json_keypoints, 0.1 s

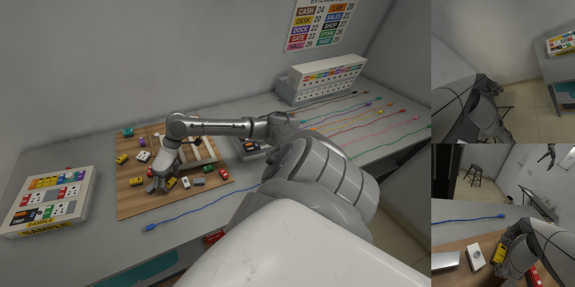R 470 -264 39, 0 0 -100, -10 100 0, 41, tips 14 22 134, 26 79 135, 7 79 135, -11 47 60. L 406 562 310, 0 0 -100, -100 0 0, 104, tips 9 10 133, 25 -112 135, 6 -113 135, -11 -113 131. Base. Head -52 46. Camera 102 -63 641, 42 -55 -72, -79 -61 0
{"right": {"points": [470.4, -263.3, 158.9, 473.1, -293.9, 39.0, 467.3, -233.6, 38.8], "thumb": [14.0, 22.5, 134.0], "index": [25.8, 79.2, 135.5], "middle": [7.3, 79.4, 135.1], "ring": [-11.5, 46.7, 60.2]}, "left": {"points": [406.1, 562.3, 429.6, 344.0, 562.2, 309.7, 467.7, 562.2, 309.4], "thumb": [8.8, 9.9, 133.1], "index": [24.9, -112.5, 134.8], "middle": [6.5, -112.6, 135.3], "ring": [-11.4, -113.2, 131.3]}, "base": [0.0, 0.0, 0.000], "head": [-0.916, 0.801]}

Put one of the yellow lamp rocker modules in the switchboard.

{"right": {"points": [470.5, -263.5, 160.8, 472.5, -286.7, 40.9, 468.1, -241.1, 40.7], "thumb": [13.9, 33.3, 132.0], "index": [24.9, 74.5, 135.1], "middle": [6.6, 74.5, 133.9], "ring": [-11.6, 46.9, 60.2]}, "left": {"points": [406.4, 561.9, 429.5, 344.2, 562.1, 309.7, 467.9, 562.1, 309.4]}, "head": [-0.914, 0.801]}
